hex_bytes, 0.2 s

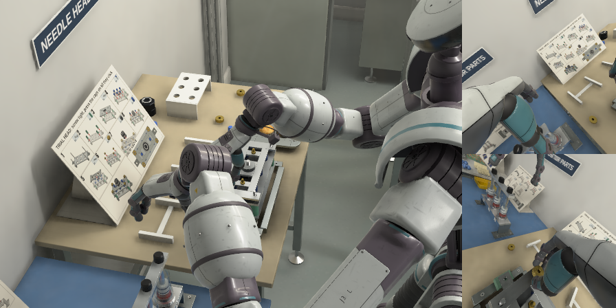R -51 1207 1333, -1 100 0, -96 -1 -27, 19, tips 21 37 153, 35 77 155, 9 77 154. L -171 1085 1075, 0 100 -1, 91 0 -41, 119, tips 22 14 152, 30 -130 153, 6 -130 155. Base. Camera 1349, -2 64 77, 100 3 0

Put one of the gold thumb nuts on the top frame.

800800819800800800F5F800800800800800800800800800800800800800800800000800800800800800800800800800800800800
